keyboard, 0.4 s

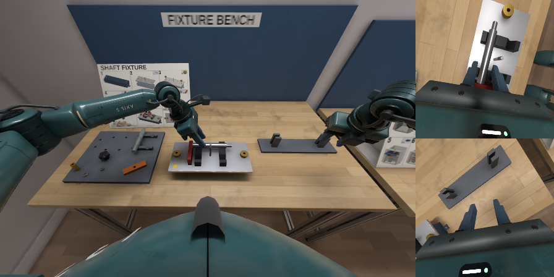R 398 339 321, 17 91 37, 92 -1 -40, 38. L -21 390 372, 44 90 1, 3 0 -100, 31. Base. Head 0 46. Camera 491, 0 72 70, 100 0 0

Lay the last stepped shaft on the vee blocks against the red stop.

L> a65 r10 w13 q20
